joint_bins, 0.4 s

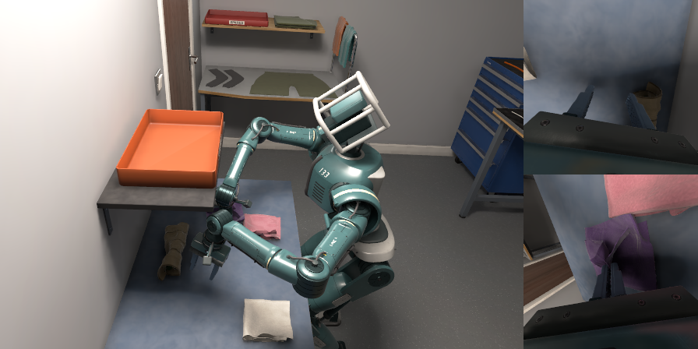R joints 107 -7 -123 74 -76 98 -114, 467 -51 54, 4 -61 -79, -9 79 -61, 4. L joints 95 61 -91 101 -97 82 -70, 514 315 98, 26 1 -97, 91 -35 24, 58. Torso joints 253. Base. Camera 397 1139 1028, -5 -83 -56, -100 2 6

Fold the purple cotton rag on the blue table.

115 118 126 108 130 130 125 0 128 128 128 128 128 128 128 135 128 128 128 128
